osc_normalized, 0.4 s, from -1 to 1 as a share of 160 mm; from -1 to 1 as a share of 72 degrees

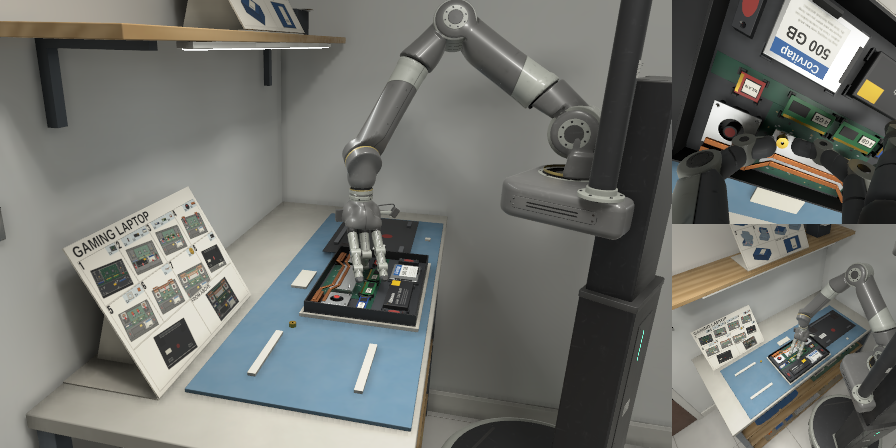R 444 315 45, -5 3 -100, -80 59 6, 17, tips 0 -21 158, 30 125 157, 0 19 160, -30 125 157. Base. Camera -390 1315 593, 64 -70 -32, -73 -68 2

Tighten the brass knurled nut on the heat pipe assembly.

[0.002, -0.012, 0.000, 0.000, 0.002, 0.646, 0.78, 0.000, 0.000, 0.000, 0.000, 0.000, 0.000, 0.000, 0.000, 0.000, 0.000, 0.000, 0.000, 0.000, 0.000, 0.000]
